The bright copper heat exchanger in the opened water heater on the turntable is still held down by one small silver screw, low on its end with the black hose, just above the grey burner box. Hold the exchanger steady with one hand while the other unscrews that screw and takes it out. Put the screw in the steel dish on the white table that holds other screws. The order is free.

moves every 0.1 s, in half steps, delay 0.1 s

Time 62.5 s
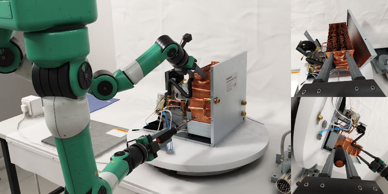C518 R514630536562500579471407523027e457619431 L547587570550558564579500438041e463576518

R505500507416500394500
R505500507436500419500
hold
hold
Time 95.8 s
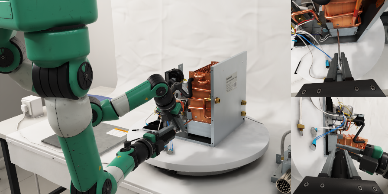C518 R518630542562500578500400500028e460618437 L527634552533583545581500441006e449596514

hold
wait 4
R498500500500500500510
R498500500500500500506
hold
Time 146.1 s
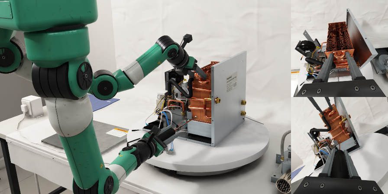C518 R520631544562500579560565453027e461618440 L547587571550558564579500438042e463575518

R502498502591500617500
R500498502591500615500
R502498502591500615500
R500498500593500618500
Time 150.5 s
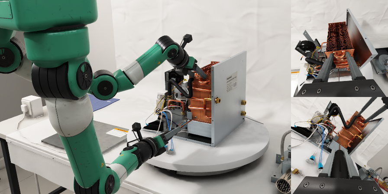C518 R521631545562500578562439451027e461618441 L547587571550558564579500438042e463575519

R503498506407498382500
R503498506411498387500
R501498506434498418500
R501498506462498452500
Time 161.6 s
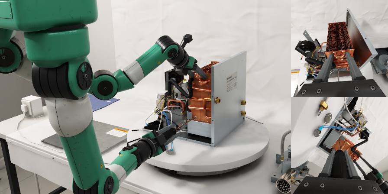C518 R520630544562500579457416534027e461618440 L547587571550558564579500438042e463575518

R503500506473500464500
R501498506443500428500
R501498506421500400500
R501498506411500387500
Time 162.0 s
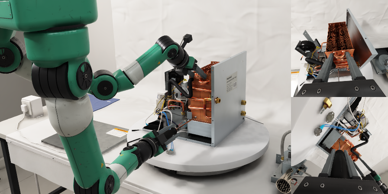C518 R521630545562500579453420537027e461618441 L547587571550558564579500438042e463575519

R501498506407500382500
R501498506407500382500
R501498506407500382500
R501498506407500382500
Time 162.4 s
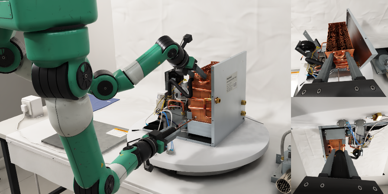C518 R521630545562500579422495562027e461618441 L547587571550558564579500438042e463575519

R501500506407498380500
R501500506405498380500
R501500506405498382500
R499500508407500382500
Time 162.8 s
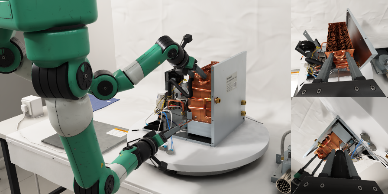C518 R520630545562500579444571544027e461618441 L547587571550558564579500438042e463575519

R501500506407500382500
R501500506407498380500
R503500506405498382500
R503500506407498382500
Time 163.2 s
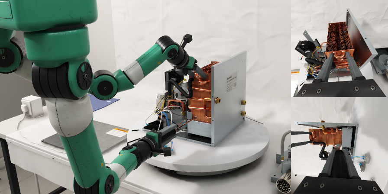C518 R520631545562500578504600497027e461618441 L547587571550558564579500438042e463575519

R501500506407498382500
R503500506407498382500
R503500505405498382500
R503500505405498382500
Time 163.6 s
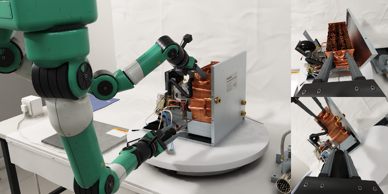C518 R520631545562500578560564452027e461618441 L547587571550558564579500438042e463575519

R503500505405498382500
R503500505407498382500
R503500505407498382500
R503498505407498382500
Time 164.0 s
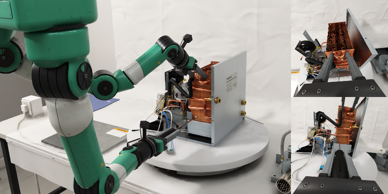C518 R521631545562500578577486438027e461618441 L547587571550558564579500438042e463575519

R503498505405498380500
R503498505405498380500
R503498506405498382500
R503498506410500389500
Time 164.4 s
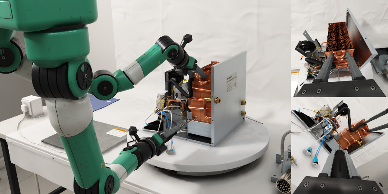C518 R521631544562500578544417465027e461618441 L547587571550558564579500438042e463575519

R501498506434500418500
hold
hold
hold
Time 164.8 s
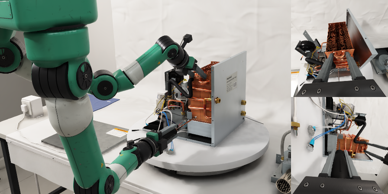C518 R521630545562500578496400503027e461618441 L547587571550558564579500438042e463575519

hold
R498500500
R495500495503498505500
R495500495527498536500
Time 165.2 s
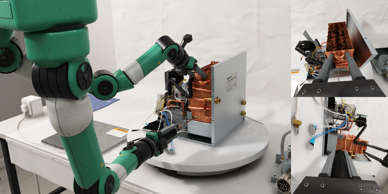C518 R521630545562500578494400504027e461618440 L547587571550558564579500438042e463575519

R495500495557500570500
R498500500579500600500
R498502500588500613500
R500502502591500615500
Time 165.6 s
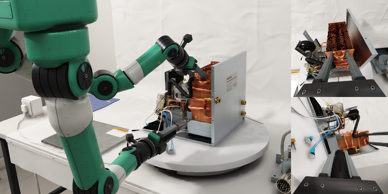C518 R520630544562500579524405481027e461618439 L547587571550558564579500438042e463575519

R500502502591500617500
R500502502591500617500
R498500502593500618500
R498500502593500618500
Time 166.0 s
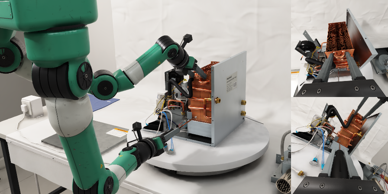C518 R520631544562500579575467442027e461618439 L547587571550558564579500438042e463575518

R498500502593502618500
R500500502591500617500
R500498502591500617500
R500498502591500617500
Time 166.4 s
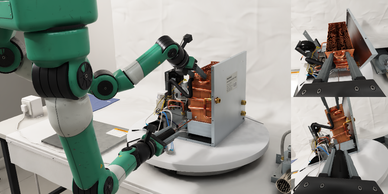C518 R519631544562500579569548446027e460618439 L547587571550558564579500438042e463575518

R499498504588500611500
R501498506564502581500
R505500509
R507500509
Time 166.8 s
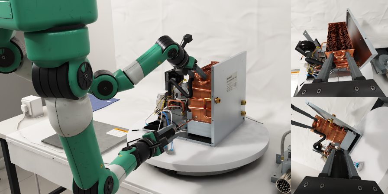C518 R519630544562500579527594479027e461618440 L547587571550558564579500438042e463575519

R507500509498500498500
R505500505473500464500
R503500505443498430500
R504500503421500400500
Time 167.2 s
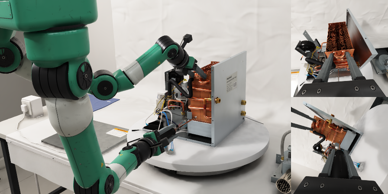C518 R520631545562500579532591475027e461618441 L547587571550558564579500438042e463575519

R504500503411500387500
R504502503407500382500
R504500503407500382500
R504500503407500382500
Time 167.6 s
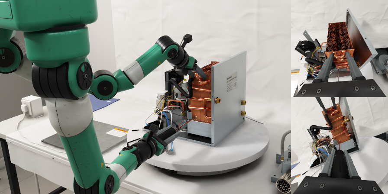C518 R520631545562500578573537442027e461618441 L547587571550558564579500438042e463575519

R506500503407500382500
R506500503405500382500
R506498503405500382500
R504498503405500382500
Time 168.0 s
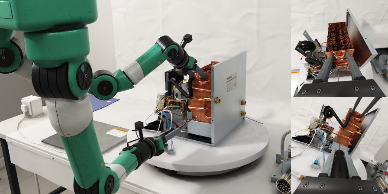C518 R520631545562500578571456444027e461618441 L547587571550558564579500438042e463575519

R504498503405500382500
R503498505407500382500
R503498505411500387500
R503500505434500418500
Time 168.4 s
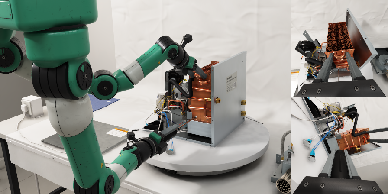C518 R521630545562500578522404482027e461618440 L547587571550558564579500438042e463575519

R503500505462500452500
hold
hold
hold
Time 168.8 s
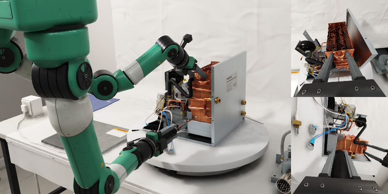C518 R521630545562500578494400504027e461618441 L547587571550558564579500438042e463575519

hold
R493500491
R483500477
R469502461
R460502450
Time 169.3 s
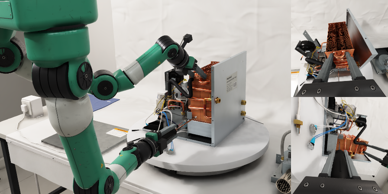C518 R520630544562500578494400505027e460618439 L547587571550558564579500438042e463576518

R460502450502500498500
R464500457505498505500 L501500504500500500522
R478496471527500536500
R488494486553500570500
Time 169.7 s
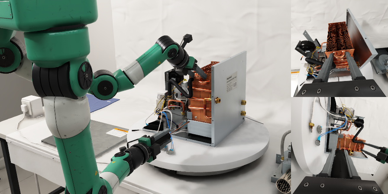C518 R514631536562499578494400504027e457619430 L547587571550558564579500438042e463575519

R496496497576500597500
R500498502584500608500
R500500500588500611500
R502500500589500613500 L500498498
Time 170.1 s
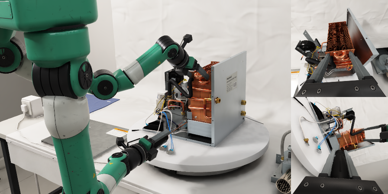C518 R512630534562500579537412471027e456620428 L547588571550558564579500439064e463575519

R500500500589500613500 L495490491
R502500502589500613500 L485478478
R500500500589500613500 L468460457
R500500500588500613500 L452446441
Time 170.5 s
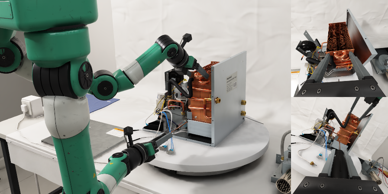C518 R512630534562500579576473441027e456620428 L547586570550558564579500438064e462576518

R500500500588500613500 L440438437500498500500
R500500500588500613500 L435436445500496500496
R500500500589502613500 L428446482500490500500
R500500500589502613500 L422458524500482500492
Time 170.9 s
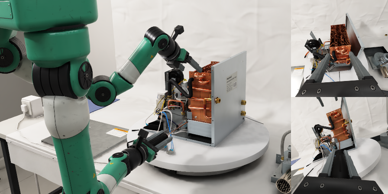C518 R512630534561500579572541444027e456620428 L539578562551557564579500438064e462579513

R500500500589502613500 L416472565500476502500
R498498500584500608500 L413478589500472502496
R491492489562500579500 L413482601500470502500
R479484475 L413482603500470500495
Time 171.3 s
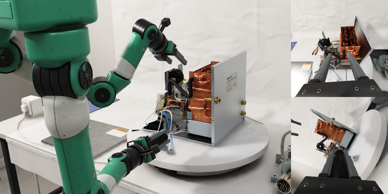C518 R512630534562500579519597485027e456620428 L525571567544558569585500447051e461580516

R458470454512498516500 L411484603500470500500
R437458441 L411482603502470500496
R412458448500490500500 L413484601502470500500
R394464463500482498500 L416484598500470500500
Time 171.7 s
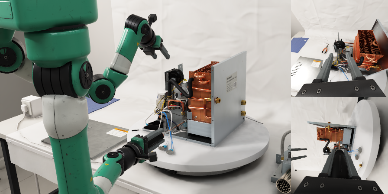C518 R507627528561501579500600500027e454620420 L511568584532558575592500462042e458580525

R381472484500474498500 L431486579500476500500
R377478497502470498500 L447490559500482500500
R393484503500474500500 L471494534
R417490505500480500500 L486498516500494500497
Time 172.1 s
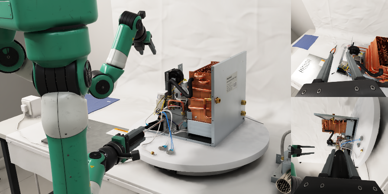C518 R491622523554501584500600499027e455618410 L500566597521558579597499474042e456579533

R449494503500488500500 L495498505500498500497
L500500500500500500497
R492500501500496498500
hold
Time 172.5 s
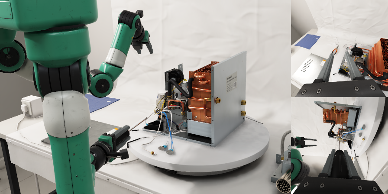C518 R478620524545500589500600500027e457618408 L497566600519558580597500477039e456578534

hold
R500500500500500500500
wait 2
B500501500
B499507502
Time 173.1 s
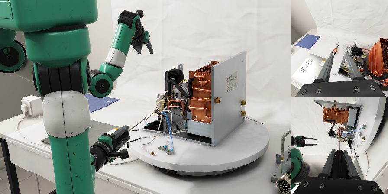C518 R478620524544500590500600500027e457618408 L498566600519558580597500477039e456578534

B499518506
B497532511
B496545515
B495556518
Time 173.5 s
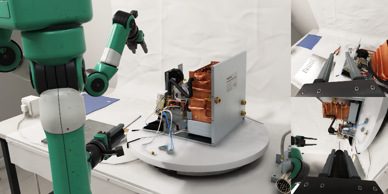C518 R472620531542500591500600500027e454618413 L490566607518558580598499479039e451578539

R498500502 B495563521
B494568522
B494569523
B494568522
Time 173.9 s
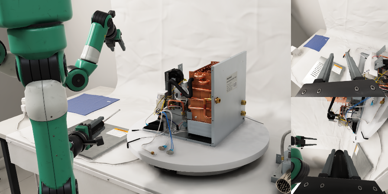C518 R450620552537500593500600500027e440618432 L464566629513557581599499484039e430578558

B494563521
B495556519
B496547516
B497535512
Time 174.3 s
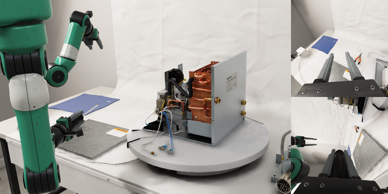C518 R430620570532500595500600500027e425618452 L440566647509557581599500489039e407578577

B498521507
B501509501
B509504492
B522507479
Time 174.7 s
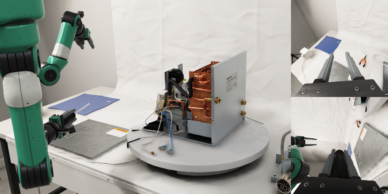C518 R421620577530500595500600500027e418618460 L430566655507558581600500491039e398578584

B537513466
B549518455
B558520447
B562521442
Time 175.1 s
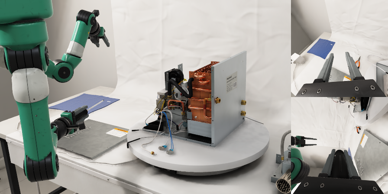C518 R435620587539500592500600500027e420618468 L451566664515557580598500482039e410578594

B562521442
B558520446
B550517454
L500500498500500500500 B539514464
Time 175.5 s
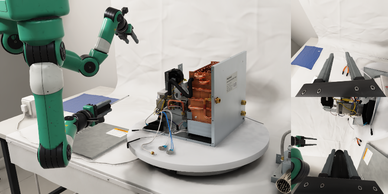C518 R458620600553500585500600500027e424618485 L485566674527557577594500467039e434578611

B525509477
L496502497 B510504490
hold
hold
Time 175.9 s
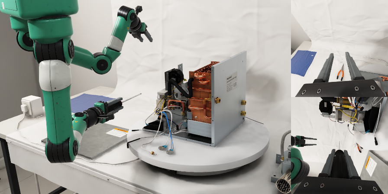C518 R467620604558500582500600500027e428618493 L499565676531557576592500462039e447578618

hold
hold
hold
R500500502
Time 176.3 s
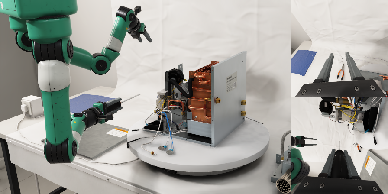C518 R467620604558500582500600500027e428618492 L498566675531557576592500462039e446578617

R496502516500498500500
R493506535500494500500 L498504500500500500503
R485512567500488500500 L482524500496500501500
R481518594500484500500 L466552499494498503506
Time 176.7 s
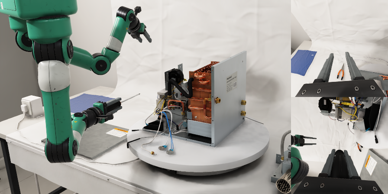C518 R466621607556500583500600500027e428618494 L498566675531557576592500462039e446579617

R474520614500482500500 L446580499489498505500
R473522623500480502500 L432600497487496506503
R471524625498478502500 L424610496485496506500
R470524627498478502500 L422614495483496508503
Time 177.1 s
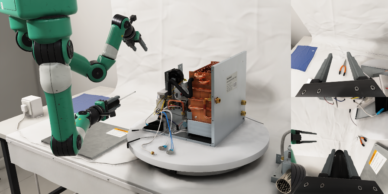C518 R463623622550499587501600501027e428620507 L491576675530561573593500463048e441587618

R473526625498478500500 L422614495483496508500
R475524626500480500500 L422614495483496508503
R487522623500484500500 L422614495483496508500
R498518617498488502500 L424614496483496506500
